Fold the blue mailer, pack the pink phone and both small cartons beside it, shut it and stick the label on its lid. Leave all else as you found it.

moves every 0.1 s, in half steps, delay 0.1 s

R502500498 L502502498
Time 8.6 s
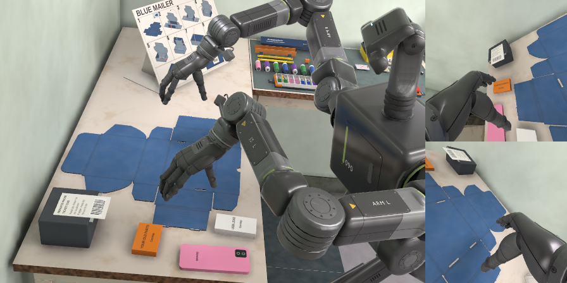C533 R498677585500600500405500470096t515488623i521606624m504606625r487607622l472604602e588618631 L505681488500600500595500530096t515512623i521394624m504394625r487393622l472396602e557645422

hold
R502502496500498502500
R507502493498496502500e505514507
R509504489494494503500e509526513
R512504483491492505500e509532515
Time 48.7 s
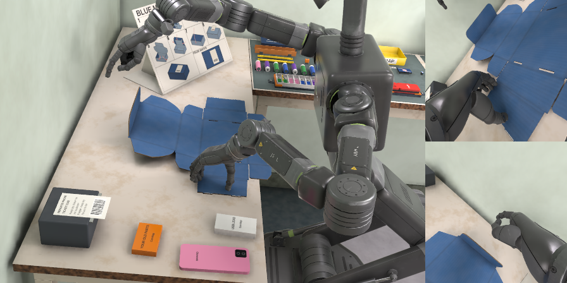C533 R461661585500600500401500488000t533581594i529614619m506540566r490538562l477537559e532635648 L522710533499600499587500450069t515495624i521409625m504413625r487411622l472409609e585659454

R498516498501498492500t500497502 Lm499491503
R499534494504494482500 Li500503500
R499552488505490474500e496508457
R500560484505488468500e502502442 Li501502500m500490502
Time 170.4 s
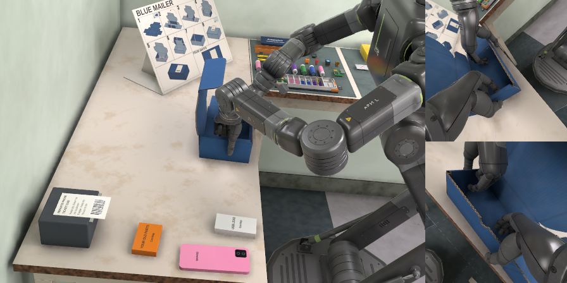C533 R546709603509600502404509473058t515508624i521586625m503576626r488586622l472588609e600663680 L534705564498598479494479402002t515465623i521444623m506452566r490456555l478459551e576649489

Rm501504500 L503506492486498499500
Rm501506501 L505506494488498499500t503476489
R509536507i499502501m500508501 L505504494492500497500
Rm500509501 L505504494496500498500
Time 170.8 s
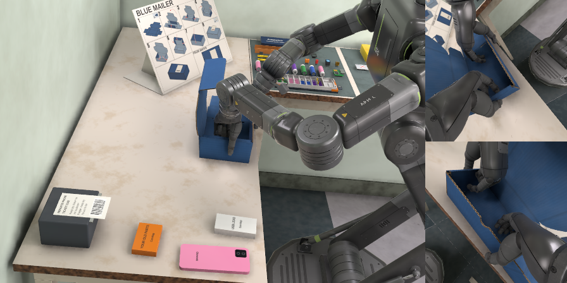C533 R546709603509600502404509473059t515508624i521587624m504578625r488586622l472588609e600664680 L534705563499595470495470405000t515463622i521443623m506453565r490457556l478459551e574648492

Ri499501502m500510501 L503504494
Rm500510501
Rm500510501
Rm500508501 Lt503478490i498519491
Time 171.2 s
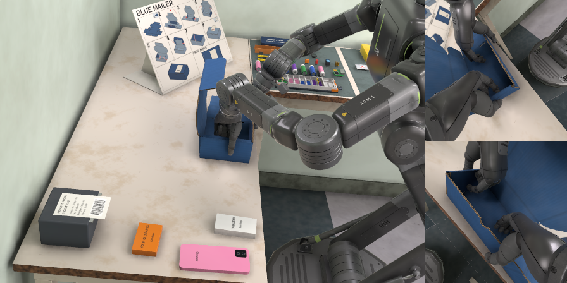C533 R546709603509600502404509473062t515508624i521586626m504584625r488586622l472588609e600663680 L534705563499595469495469405000t515463622i521443623m506453565r490457556l478459551e574648492

Rm500507500
hold
Lt502477490i492516492m500501499
Ri498502500 L505506494
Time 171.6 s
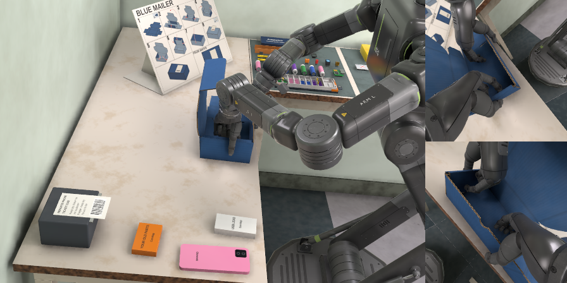C533 R546709603509600501404509473064t515508624i521586626m504588625r488586622l472588609e600663680 L534705563499595469496469405000t517463622i528445623m506453564r490457556l478459551e574648492

Rm499504501 L503512494500502498500t503475489i494519490
Rm499503501 L498518496502502500500t506474489i501521490
Rm500502501 L496524496504500500500
Rm500501501 L497530494m500502499
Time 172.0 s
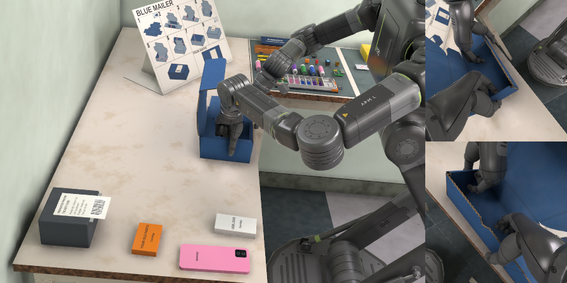C533 R546709602509600502404509473065t515508624i521587625m504589625r488586622l472588609e600663680 L535705563499595470495470405000t513464623i517445622m506453564r490457555l478459551e574648492

Rm500500501 L495534491502500498500t505471488i503517492
Ri499500500m500499502 L495538491502500498500
Rm500498502
hold
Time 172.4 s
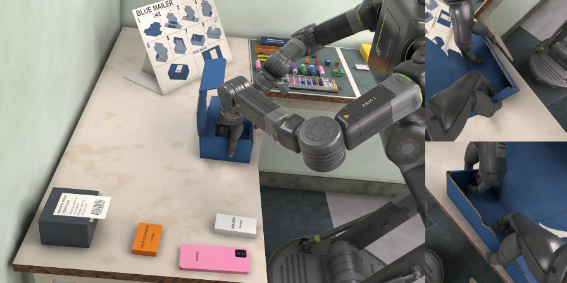C533 R547709603509600502404509473065t515508624i521587625m504590625r488586622l472588609e600663680 L535706564498596473495472404000t514466624i517449620m506455563r490457554l478459551e575649492

Ri499499500m500497502
Rm500497502
Rm500496502
Ri499499501
Rm500496502
Rm500495502
Rm500495502 L495534487t505471488i502511496
Lt504474490i501509497
Rm500495502 L495536487t504475491i501507498
Rm500494502 L495538487t504477491i501506498
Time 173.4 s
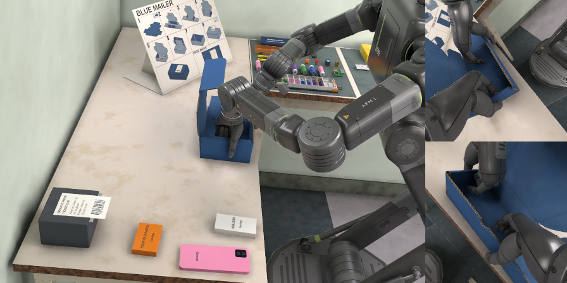C533 R546709602509600502404509473064t515508624i521586626m504588625r488586622l472588609e600663679 L535707564498596472494472404000t514467624i517449620m506455563r490457554l478459551e575649492

L495538487502498496500t503477492
Ri500501500 L495538487t503478492i501505499
L497538486i500504499
Rm500494501 Li500504499
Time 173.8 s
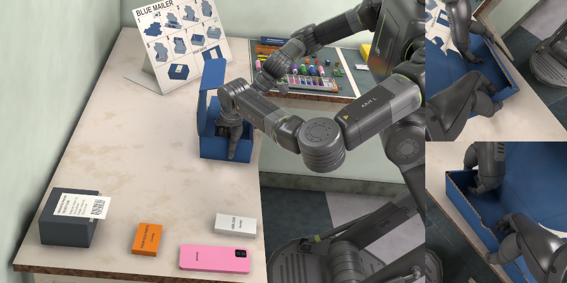C533 R546709603509600502404509473063t515508624i521585626m504587625r488586622l472588609e600663679 L534708564497596472494472404000t515467624i518449621m506455563r490456555l478459551e575650492

Rm500494501 L499528488504498496500
Ri499502499 Lt502479493
Rm499493501 Li500504499
hold
Rt500499500m499493502
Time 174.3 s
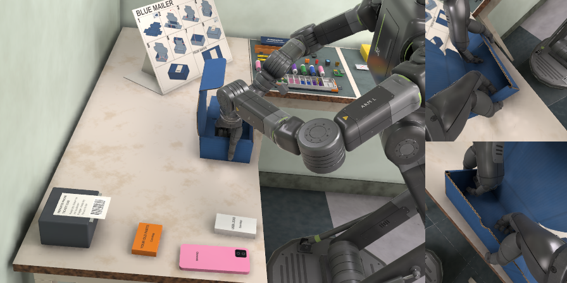C533 R546709603509600503404509473063t515508624i521585625m505587625r488586622l472588609e600664679 L534709564498596473494473404000t515467624i517449621m506455563r490456555l478459551e575650492

L497524488t501486496i500502499
L497516488t500497500i500501500
Ri499502500m499492502 L499508490t500501500i500499500
Ri499503501 L499498490t500501500i500499500
L497488490506498497500t500502499i500498500
L497482490510498497500t500502500i500498500r500500499
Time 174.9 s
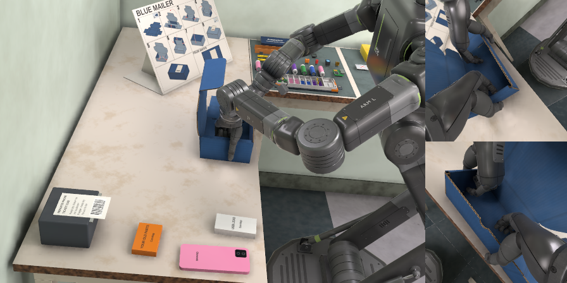C533 R546709602509600503404509472064t515507624i521585625m504586625r488586622l472588609e599664679 L535709564499596473494473404003t515469624i517447621m506455563r490456556l478459551e575650492

Rm499493502 L495480489514496499500t500502500r500500499
Rt499501500i499504500 L495484487518496500500e513494471
Rt499501501i499505500 L495490485520498500500r500501498
L495494485518498500500i500504498
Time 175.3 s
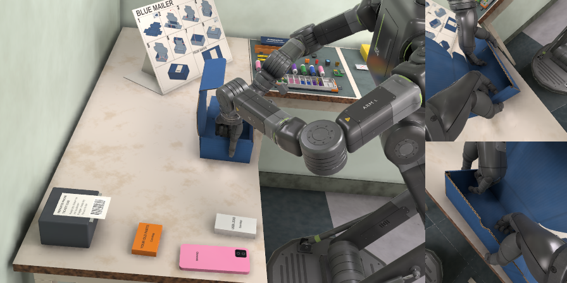C533 R546709602509600502404509472064t515507624i521585626m504586625r488586622l472588609e600663679 L535705564500598481494481402009t515471624i517442622m506454564r490455556l478459551e576649489

L495496485516498500500
Rt500502500 Li501506498
Ri499505500 Li501507498
Lm500503497
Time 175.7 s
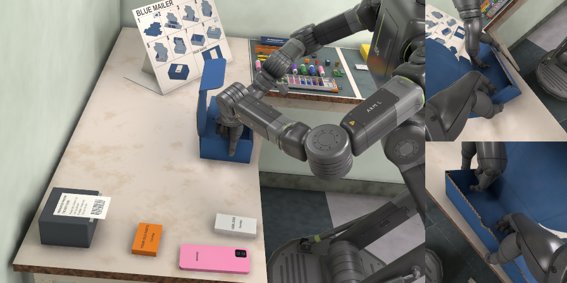C533 R546709602509600502404509472064t515507625i521586626m504585625r488586622l472588609e600663679 L535704564500599490494490401010t515472624i516441622m506453565r490456555l478459551e579650486

Li501508497
hold
Rm499495502 L495496491i502508497m500503496
R511538511505502486500m499496502 L497490494500498500500t501500499
L497490492506498499500t501499499i501508497m500503495
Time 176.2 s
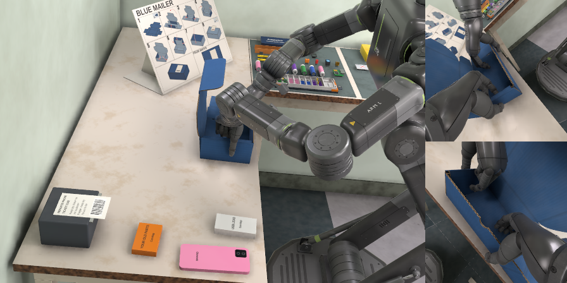C533 R546709602509600502404509472062t515508625i521586626m504585625r488586622l472588609e600663679 L535704564500600490494490401009t515472624i517443622m506454564r490456555l478459551e579650486

L499496492514500499500m500501498
Ri500504500m499497502 L497498492516500500500m500499501
Rt500500499m499498501 L497498492516498500500i501507497m500498503
Lt500501501
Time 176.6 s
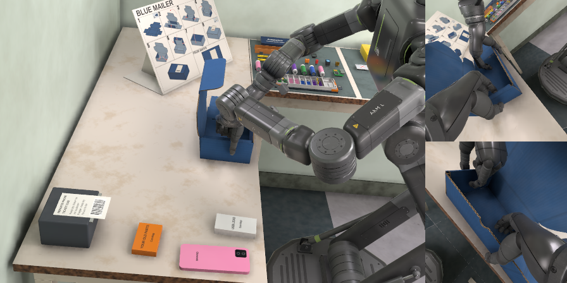C533 R546709602509600502404509472062t515508625i520586626m504584626r488586622l472588609e600663679 L535702563501600497494497400006t515471623i517444622m506457560r490456555l478459551e581651484

L496500496504500500500i502508496
Ri500503500m499499501 L496500498i502509496
hold
Rt500499501 Lt500497500i499494502m500501509r500503508l501502506
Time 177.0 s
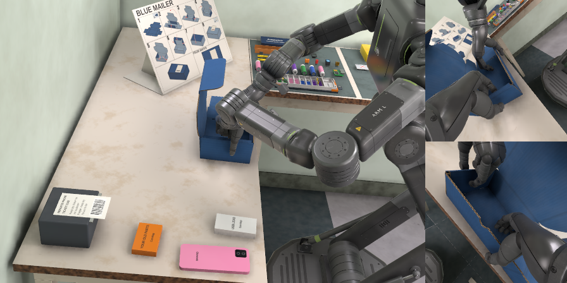C533 R546709602509600502404509472062t515508624i521586625m504585625r488586622l472588609e600663679 L535702563501600502495502400008t515472624i517443622m506455562r490456555l478459551e582651482

L496502498t500494500i498490503m500501512r500504511l501502509
Ri501503500m499500502 Lt500494500i498490503m500501511
Rt500501500i501502500 L498510500t500495500i499494502
L498514500t500495500i500497501
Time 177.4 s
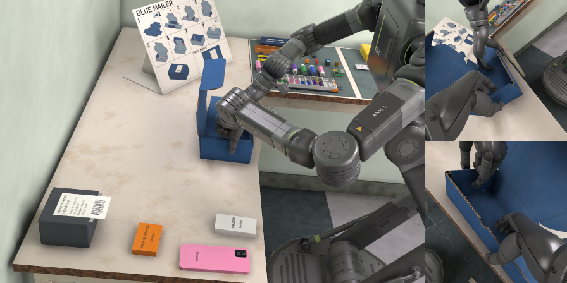C533 R546709602509600502404509472065t515507625i521587625m504585625r488586622l472588609e600663680 L535701562500600502495502400007t515468624i516434625m506457569r490460565l479461559e582651482

L498516500t500495500i500498500
Rm499500502 Lt500497499i500504499
Ri501501501 L498518500t501485494i502517495m500499503r500499498l500500498
Lt503474488i504528490m500499500r500500497
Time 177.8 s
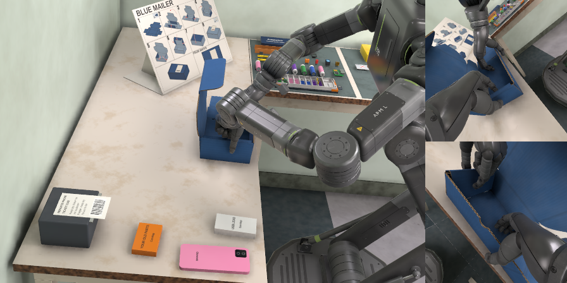C533 R546709602509600502404509472064t515507624i521587625m504585625r488586622l472588609e600663679 L535701562500600502495502400006t515465625i515431625m506457569r490460566l479461560e582651482

Ri501500501 Lt503470485i504528488m500499498l501500497
Lt504468485i503518493m500499498r500500497
Rm499501502 L500514502t504469485i501515494m500500498r500500497l501500497
Lt502474489i498512495m500500498r500500497
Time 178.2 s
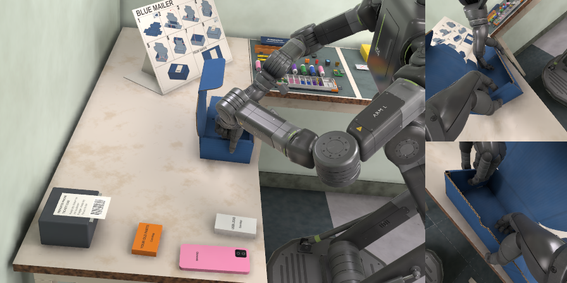C533 R546709602509600502404509472064t515507624i521587626m504585625r488586622l472588609e600663680 L534701562500600501495501400000t517462623i521444622m506455566r490460563l479461557e582651482

Rt501501500 L502518504t502477490i498511495r500500497l500500498
L502522504t502479491i499510496m500501498r500500497l500500498
Ri500499500 L502524504t502480492i499509497l500500498
Rt500501500m498502501 L502528504t502481492i501511496r500499498l500499498
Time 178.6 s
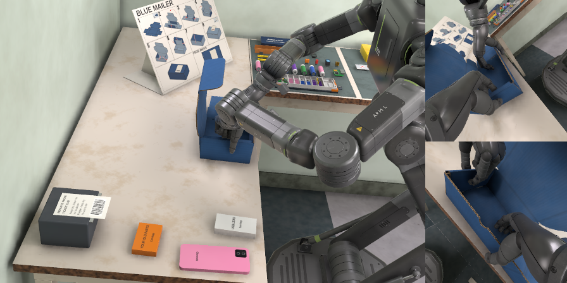C533 R546709602509600502404509472063t515508624i521587626m504585625r488586622l472588609e600663680 L534702562500600502495502400000t516461623i518443622m506454564r490460559l479461554e582651482

L500532504t502482493i501510497
L500536504l500499499
L500538504t501482493i501509497r499499499l500499499
Rt499500500i501497500 L502540502
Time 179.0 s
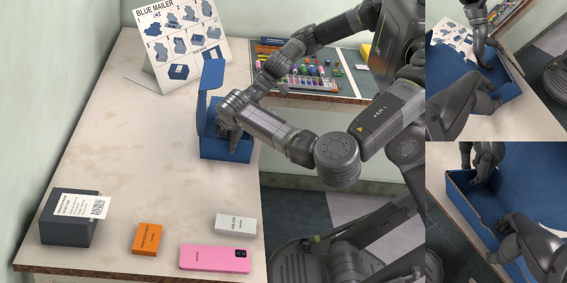C533 R546709602509600502404509472064t516508624i521588625m504586625r488586622l472588609e600663680 L534702562500600502495502400000t516462624i517444622m506454561r491459557l479460552e582652482

Lt501482493i501507497r499499499l500499499
Rt500499500 Lr500498499
Rt500499500i501496501m499502502
hold
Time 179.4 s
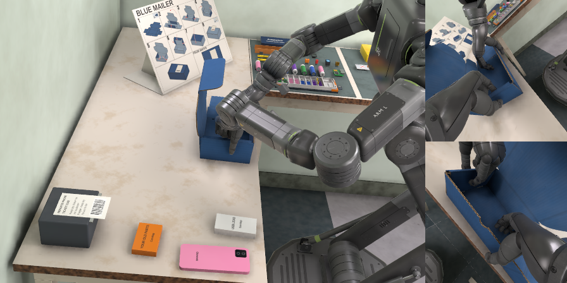C533 R546709602509600502404509472064t515508624i521588625m504586625r488586622l472588609e600663679 L534702563499600502495502400000t516464624i517445622m506454560r490458556l478458551e582652483

hold
Ri501495501 L500538500
L500540500
hold
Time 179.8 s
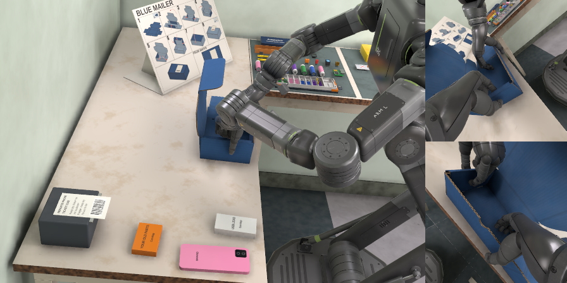C533 R546709602509600502404509473064t515507624i521588625m504586625r488586622l472588609e600663679 L534703563499600502495502400000t516464624i517445622m506454560r490457556l478458551e582652483

Ri500494501m498502502 L502542500
L502544500
hold
hold
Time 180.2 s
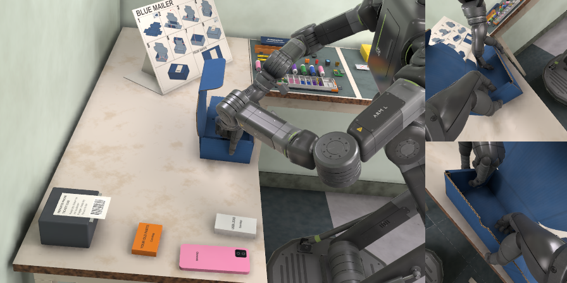C533 R546709602509600502404509473064t515507624i521587626m504586625r488586622l472588609e600663679 L534703563499600502495502400000t516465624i517446622m506454560r490457556l478458551e582652483

R509538511i501494500 L500534500t501482494i500505499m500500502
Rm499503502 L500526498496500496500t500492498i500502500
Ri501493500 L500518500t500501500i501500500m500500501
Rt500501500 L500510500498500496500i500499500
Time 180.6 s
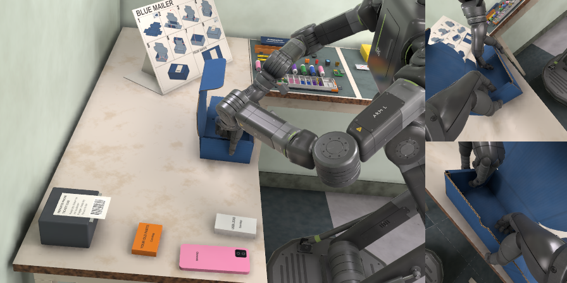C533 R546709602509600502404509472064t515507624i521587625m504585625r488586622l472588609e600664680 L534703563499600500495500400000t516465624i517445622m506454560r490457556l478458551e582652483

L498502500498500496500t500502500i500499500
Rm498505502 L498494500496500498500t501502500i500498500
Lt500505500i500495500m500501502r500500501l500500501
Lt500513500i499484502m500501506r500502504l500502504
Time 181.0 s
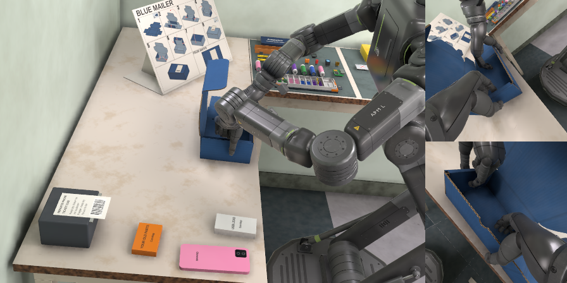C533 R546709602509600502404509472063t515508624i521586625m504584625r488586622l472588609e600664680 L534702562501600498495498400004t515467624i517443623m506454561r490457556l478458551e581651483

Rm498506502 Lt499517500i498477503m500500507r500501503l500501503
Lt500519500i499476502m500501508r500502506l501502505
Ri500494501 Lt500519500i499479501m500501508l500500503
Rm497507502 Lt500518500i500481500m500502506r500500504l500500503
